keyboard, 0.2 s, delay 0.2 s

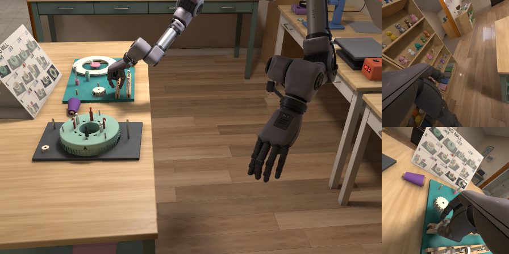R -311 874 1664, -5 100 0, -95 -5 32, 7, tips 15 30 125, 22 62 126, 5 44 74, -11 40 66, -27 38 59. L 205 620 802, 0 100 0, 62 0 78, 96, tips 15 12 123, 26 -105 124, 5 -106 125, -16 -106 122, -40 -102 103. Base. Camera 947, 2 55 84, 100 -3 0

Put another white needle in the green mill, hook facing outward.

R> x7 thumb 0 3 0 index 0 -4 0
